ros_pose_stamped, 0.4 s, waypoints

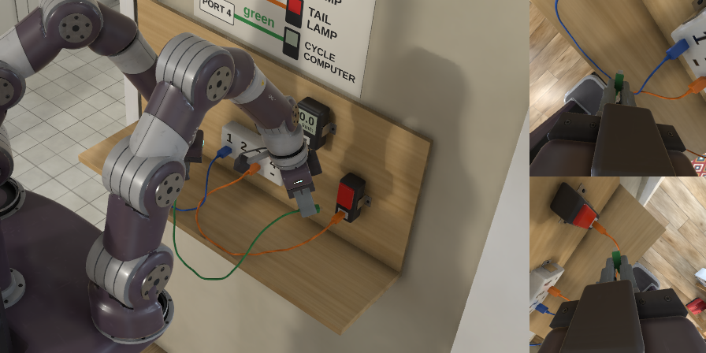R 459 -228 171, 24 -21 -95, -64 -77 1, 13. L 418 62 110, 25 22 -94, 63 -77 -1, 13. Base. Camera -521 -880 1225, 60 47 -65, 65 -76 6
right_pose: {position: {x: 0.4588, y: -0.2282, z: 0.1707}, orientation: {x: 0.929, y: -0.333, z: 0.152, w: 0.057}}
right_gripper: {position: 0.0129}
left_pose: {position: {x: 0.4182, y: 0.0623, z: 0.1095}, orientation: {x: -0.928, y: -0.330, z: -0.158, w: 0.062}}
left_gripper: {position: 0.0130}
base: {forward: 0.0000, left: 0.0000, turn_left: 0.000}

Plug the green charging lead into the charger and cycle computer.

right_pose: {position: {x: 0.4734, y: -0.2091, z: 0.2098}, orientation: {x: 0.970, y: -0.184, z: 0.156, w: 0.032}}
right_gripper: {position: 0.0000}
left_pose: {position: {x: 0.4444, y: -0.0109, z: 0.1188}, orientation: {x: -0.968, y: -0.185, z: -0.163, w: 0.035}}
left_gripper: {position: 0.0001}
base: {forward: -0.0001, left: 0.0000, turn_left: 0.000}
